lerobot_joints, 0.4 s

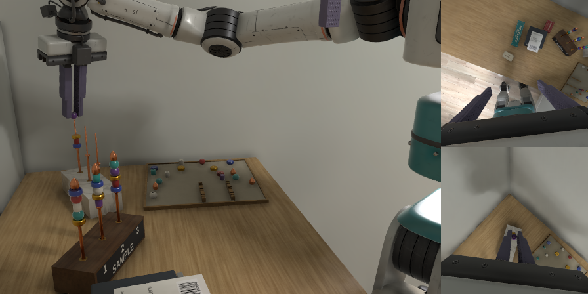R joints 55 69 -24 53 -134 100 -125, 405 -748 190, 1 -26 -97, -100 -6 0, 15. L joints 130 2 -92 77 -50 98 -103, 370 -51 403, 0 0 -100, 0 -100 0, 128. Torso joints 383. Base. Camera 770 158 416, -63 -71 -32, -75 66 0
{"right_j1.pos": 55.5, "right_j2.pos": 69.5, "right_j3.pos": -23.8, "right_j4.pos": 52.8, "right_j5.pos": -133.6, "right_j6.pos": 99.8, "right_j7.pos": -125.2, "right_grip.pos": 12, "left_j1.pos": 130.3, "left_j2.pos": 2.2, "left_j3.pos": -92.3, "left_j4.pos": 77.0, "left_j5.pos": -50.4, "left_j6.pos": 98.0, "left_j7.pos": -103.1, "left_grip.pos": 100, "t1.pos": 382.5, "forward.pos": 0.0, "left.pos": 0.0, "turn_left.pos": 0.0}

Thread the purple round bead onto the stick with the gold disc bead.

{"right_j1.pos": 53.8, "right_j2.pos": 69.6, "right_j3.pos": -23.6, "right_j4.pos": 53.0, "right_j5.pos": -132.7, "right_j6.pos": 98.7, "right_j7.pos": -124.6, "right_grip.pos": 8, "left_j1.pos": 130.3, "left_j2.pos": 2.2, "left_j3.pos": -92.3, "left_j4.pos": 77.0, "left_j5.pos": -50.4, "left_j6.pos": 98.0, "left_j7.pos": -103.1, "left_grip.pos": 100, "t1.pos": 382.5, "forward.pos": 0.0, "left.pos": 0.0, "turn_left.pos": 0.0}
